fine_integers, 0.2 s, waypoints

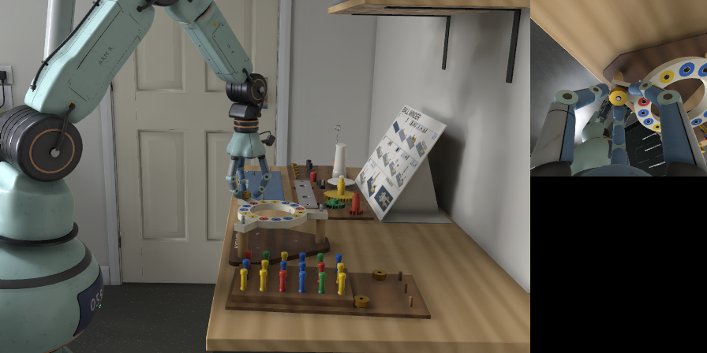R 337 325 107, 0 0 -100, 30 -95 0, 34, tips 0 -25 147, 22 13 147, -21 13 146. Base. Camera 350 -990 485, 2 97 -25, 100 -2 2
33710,32492,10671,-31044,-4761,-52,3421,0,-2498,14662,2242,1255,14672,-2108,1274,14632,0,0,0

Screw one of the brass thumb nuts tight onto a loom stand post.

33680,32506,10587,-29067,-11874,-47,3549,0,-2581,14661,2227,1269,14671,-2208,1272,14672,8,3,1
